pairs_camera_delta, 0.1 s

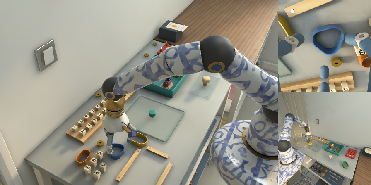R -83 181 1053, -2 77 64, -98 11 -16, 75, tips 0 -45 146, 39 22 146, -40 22 147. Base. Camera 864, 2 -77 -64

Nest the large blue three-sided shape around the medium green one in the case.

position x=+0 y=+6 z=+4 rotation rx=-0.2 ry=-0.1 rz=-0.1 grip=+1 thumb thumb_x=+0 thumb_y=+0 thumb_z=+0 index index_x=+0 index_y=+0 index_z=+0 middle middle_x=+0 middle_y=+0 middle_z=+0 | base forward=+0 left=+0 turn_left=+0.0
